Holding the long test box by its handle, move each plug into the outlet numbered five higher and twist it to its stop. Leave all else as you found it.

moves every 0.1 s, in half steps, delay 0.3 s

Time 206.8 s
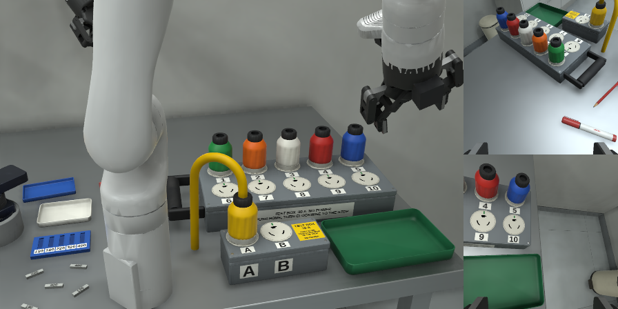C527 R568575426528583548592462512085e482464398 L442574515560574469443512419085e343463508

hold
R482502510496496501500 L504506484503504500500
R454504528492492503500 L509518459508512500500
R429504542487488504500 L514528436514518500500
R415504548485486505500 L518532426518520498500
R406506554483486506500 L520534422518520498500
R405508556482486507500 L520536419518522498496
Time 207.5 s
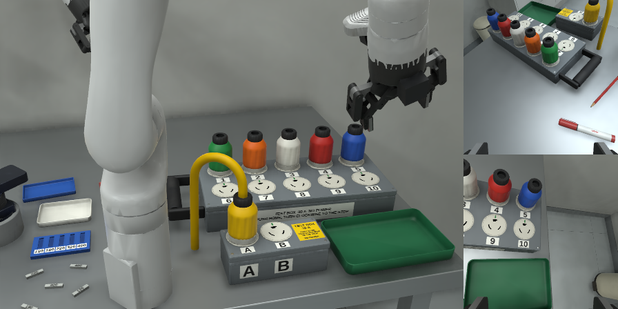C527 R562576430524585546592464517085e479463398 L443577509558575468438516423085e344463508

R406508554482484507500 L521536423518522498500
R406508554483484506500 L521538423518522498494
R406510554485484507500 L523540425518522498500
R406512554483482509496 L524542426518524498495
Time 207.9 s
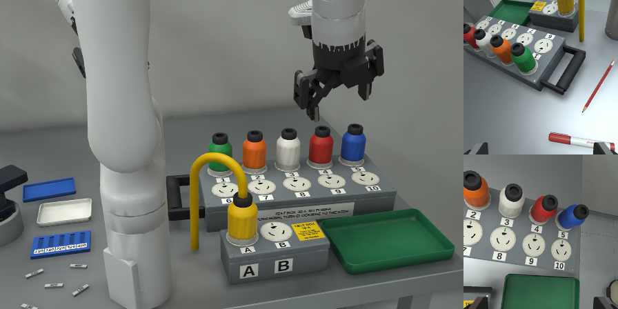C527 R541577442516592537591472532085e465462399 L447585492554579469427526437082e350464508

R408514553482482507500 L525544430520524497500
R410514550482484507500 L526546433520522497500
R413518550482484507500 L527548440518522498493
R415522548485484507497 L529552447518522498500
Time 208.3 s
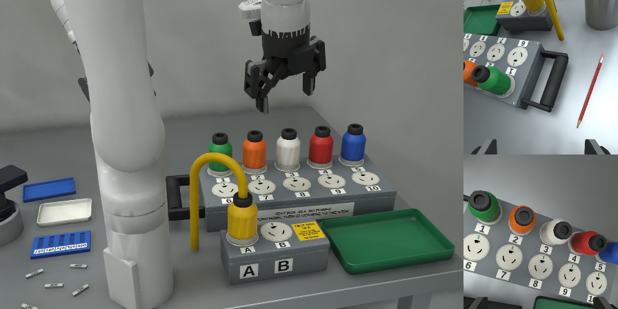C527 R521580454507596526587481546085e458463397 L453594476550582472417535456074e362467507

R422528544485484507489 L529554456518520498493
R437538537485484507500 L526552464516518498500
R455538526486486506500 L522542480511514500500
R476522513 L511522491
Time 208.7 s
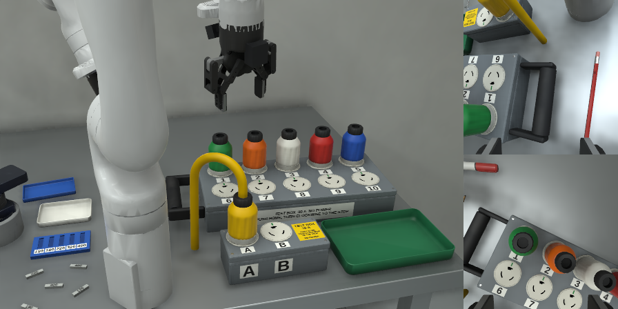C527 R502584465500599514581492558075e463462398 L459605463546585475412541476064e377472499

hold
hold
hold
hold
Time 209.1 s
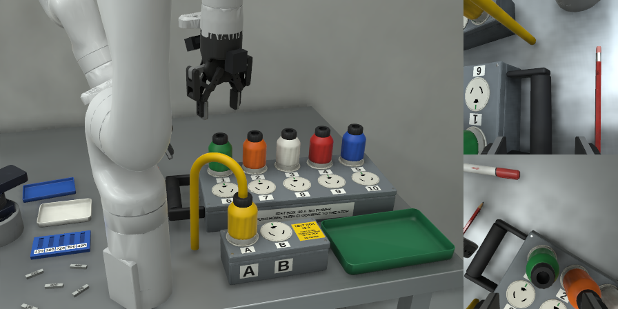C527 R494591470496600505577500564070e475463407 L462613459544587477410542486060e386478492

hold
R503500500
hold
hold
hold
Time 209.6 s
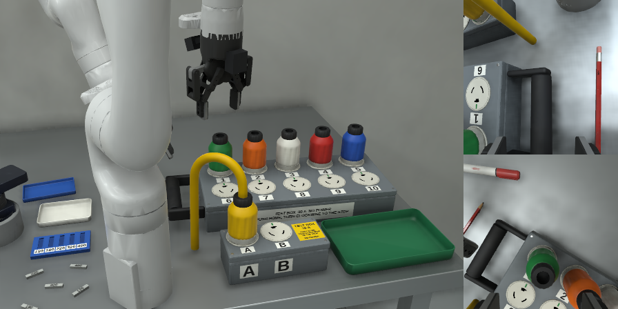C527 R494590469496600506577500564070e475463406 L462613459544587477410542486060e386477492

R500528503500500500495 L514526494500500500495
R500558506500500500494 L528554488500500500492
R500568503 L529568487
R499564501e550514540 L534560485
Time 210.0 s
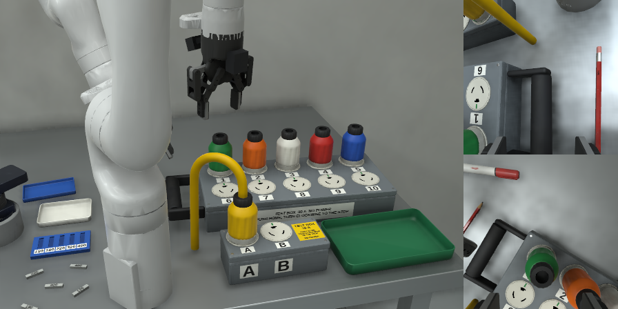C527 R494590469496600506577500564070e475463406 L462612459544587477410542486060e386477492

R499560499 L529558487
R500552500 L524550490
R500530500 L515526493
R499510499
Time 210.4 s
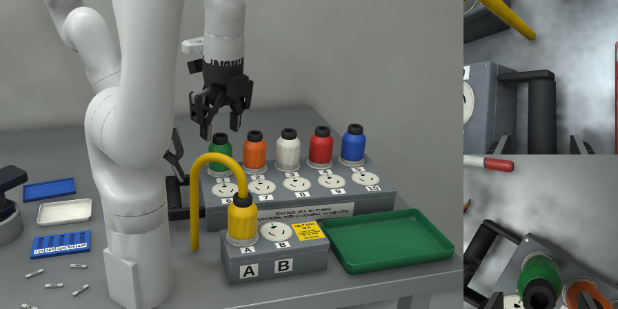C527 R494604470495600505577500564064e486466415 L469625456544587477410542486052e400487494

L501498499
L499500501500500500460
L500500500500502500460
L500500500500500500460
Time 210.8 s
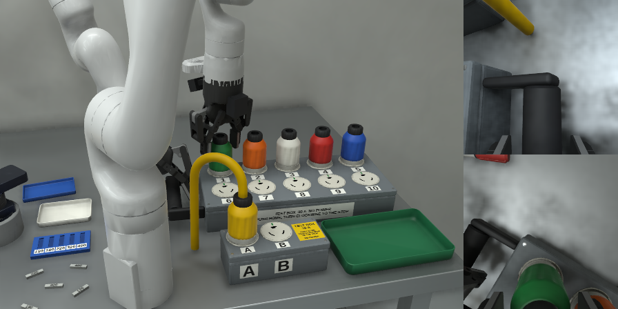C527 R494611470496600505577500564064e491468420 L472632454544587477410542486052e407493495

L500500500500500500460
L501500499500500497471
hold
L501500499500500500500
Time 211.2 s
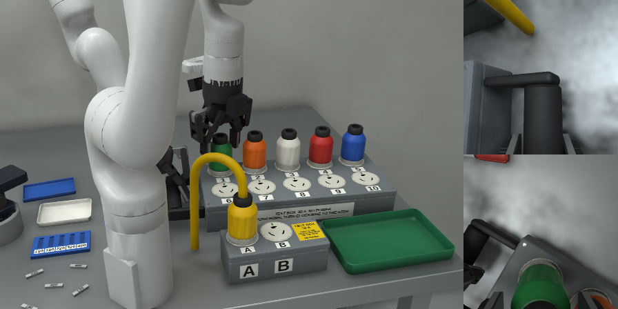C527 R494611470496600506577500564064e491468420 L472632454544587477410542486029e407493495

L499508499
L497514500501500501500
L494516500
L494516500500500503500
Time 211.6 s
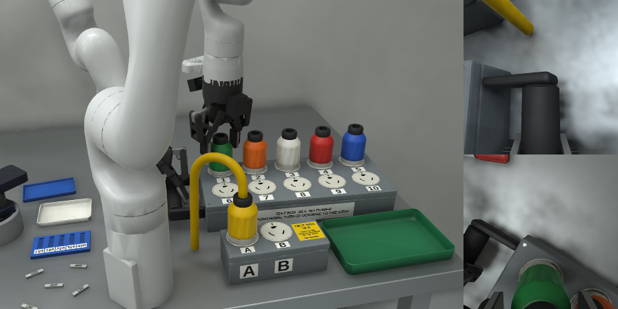C527 R494611470496600506577500564064e491468420 L472632454544587477410542486029e407493495

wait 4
R499500501
hold
hold
hold
R500500500500500500460
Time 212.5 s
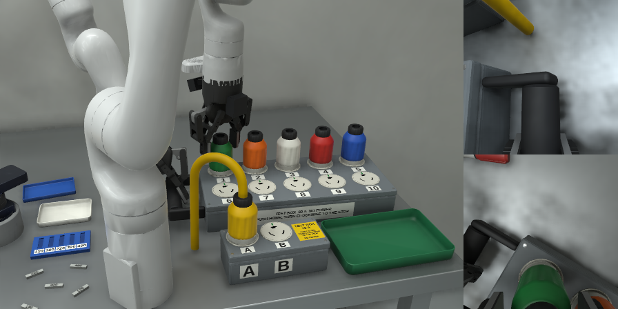C527 R494611470496600506577500564064e491468420 L472632454545586477411543486029e407493496

R500500500500500500460
R500500500500500500460
R500500500500500500460
R499500499500500500490
R499500499500500500490
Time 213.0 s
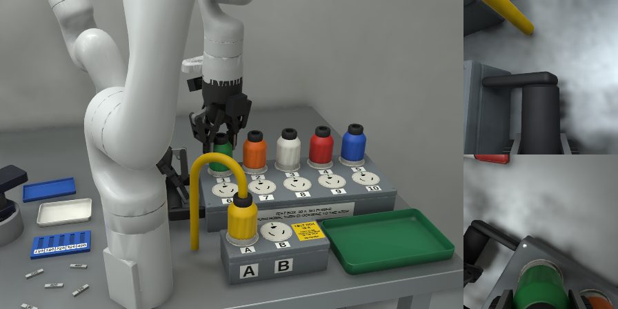C527 R494611471496600506577500564047e491468420 L472632454545586477411543486029e407494496

R499500499500492500490
R499500499500476500500
R499500499500462500500 L494516500
R499500499500458500500
R499500499500458500500
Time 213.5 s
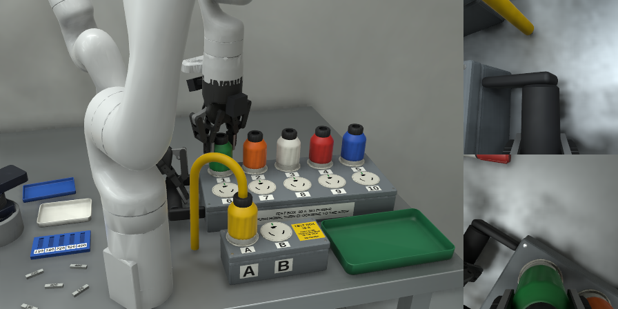C527 R494611471496600506574499567047e491468420 L472632454545586477411543486029e407494496

R499498499500458500500
R500494500500468500500
R500488500500484500500
R500480500499498501500
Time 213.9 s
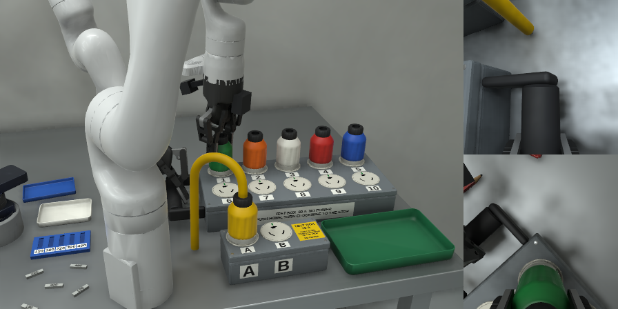C527 R494611470494600504551499586047e494468420 L472632454545586477411543486029e407494496

R500474500499506501500
R500468503500508500500
R500464503
R501476501
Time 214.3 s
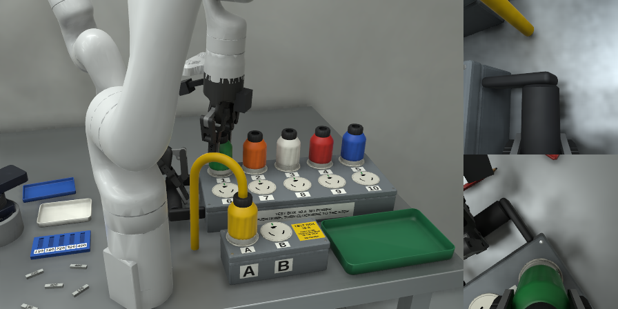C527 R494610470493600503543500590047e495469419 L472632454545586477411543486029e407494496

hold
R500498500
hold
hold
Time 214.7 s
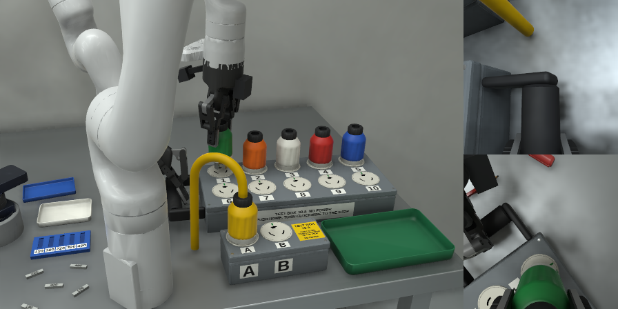C527 R494604470494600504546500589047e491467414 L472632454545586477411543486029e407494496

R504500479
R508500457500502500500
R512500439
R513500429
R510504435
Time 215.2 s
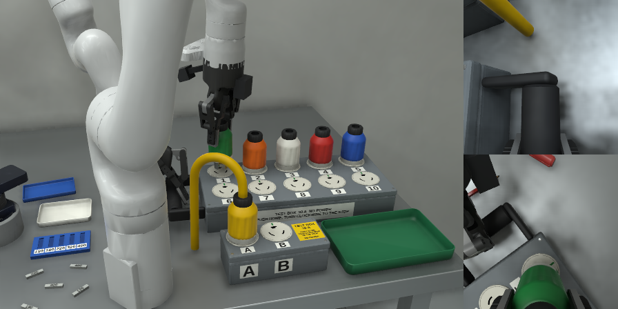C527 R494604469494600503546500589047e490466413 L472632454545586477411543486029e407494496

R508506452
R504504473
hold
hold
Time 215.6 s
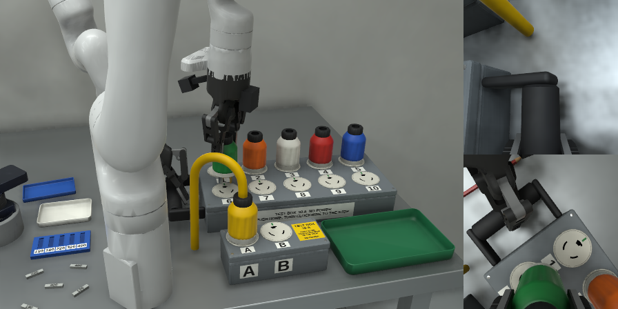C527 R496604455494600504546499589047e482464405 L472632454545586477411543486029e407494496

hold
R500502500501500501500
R501504499
R501508499
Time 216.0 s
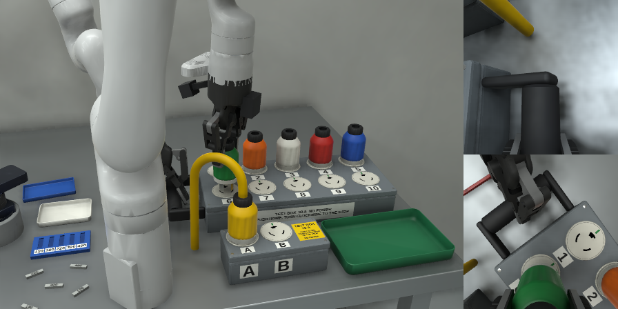C527 R497605451494600504547500588047e481464404 L472632454545586477411543486029e407494496

R500512500
hold
R500502500
hold
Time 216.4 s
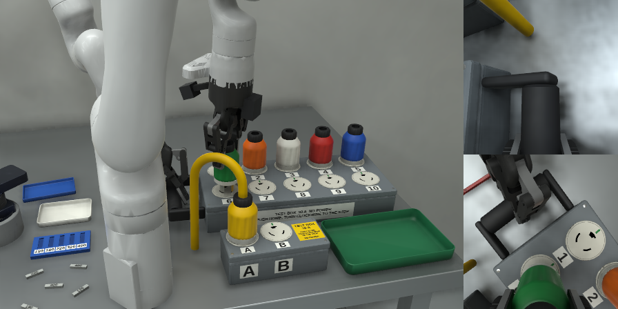C527 R497606451493600504547499588047e482464404 L472632454545586477411543486029e407494496

hold
R500512500
R499524499
R497526497500500503500
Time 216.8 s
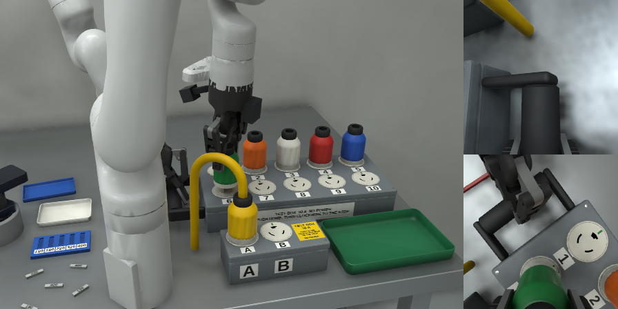C527 R497607451493600504547499589047e484464405 L472632454545586477411543486029e407494496

R496522496
R496524496499500501500
R496518496499502501500
R497516494499514501500
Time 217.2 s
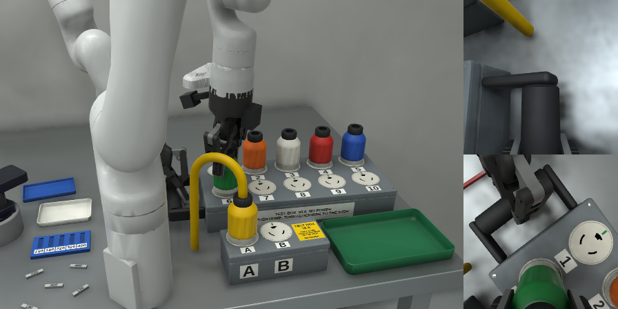C527 R497611451493600504547500588047e487465406 L472632454545586477411543486029e407494496

R497514494499528501500
R499512496499536501500
R500508497499538501500
R500506497499538501500
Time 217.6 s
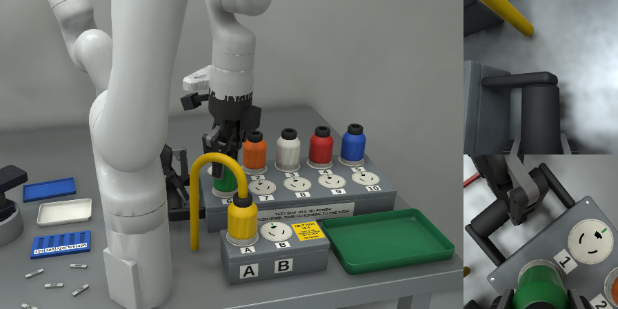C527 R497611451493600505552499585047e488465407 L472632454545586477411543486029e407494496

R501504499500538500500
R501502499500534500500
R501500499500530500500
R501498499
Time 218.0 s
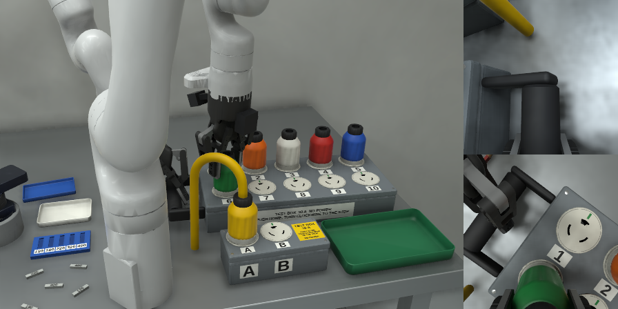C527 R497611451495600506572499569047e486465408 L472632454545586477411543486029e407494496

R501496501
R501496501500510500500
hold
hold
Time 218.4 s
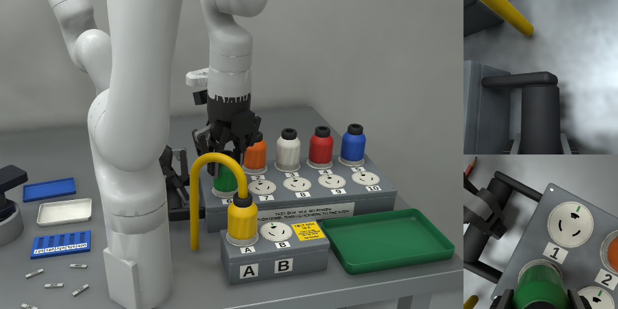C527 R497611451496600507581499559047e484464408 L472632454545586477411543486029e407494496

R500498500500504500517
R500498500500502500500
hold
R501490499
R500470500
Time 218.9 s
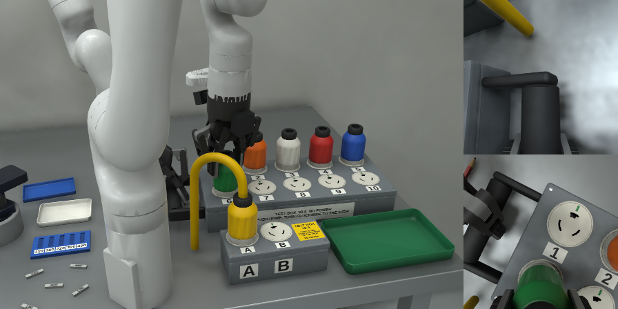C527 R497611451496600507581500559047e484464408 L472632454545586477411543486029e407494496

R504448507501500501500
R519442529503496503500
R534448552501494504500
R544472567503494506500
